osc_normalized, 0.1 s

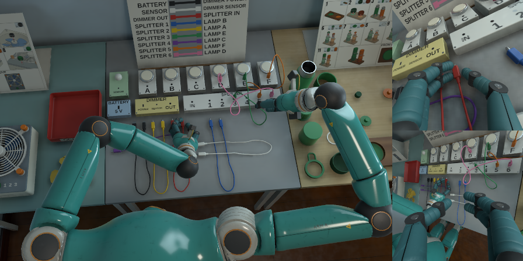R 437 -361 284, 34 47 -81, 17 -88 -44, 21, tips 0 -19 146, 12 18 147, -12 19 147. L 507 -122 20, 84 0 -54, -24 -90 -37, 14, tips 0 16 145, 12 -15 146, -12 -15 147. Base. Camera -19 -120 1270, 37 -3 -93, -8 -100 0

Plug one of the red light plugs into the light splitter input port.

[0.000, 0.000, 0.000, 0.000, 0.000, 0.000, 0.67, 0.000, 0.000, 0.000, 0.000, 0.000, 0.000, 0.000, 0.000, 0.000, 0.000, 0.001, -0.007, 0.000, 0.000, 0.000, 0.90, 0.000, -0.009, 0.000, 0.000, 0.015, 0.000, 0.000, 0.016, 0.000, 0.000, 0.000, 0.000]
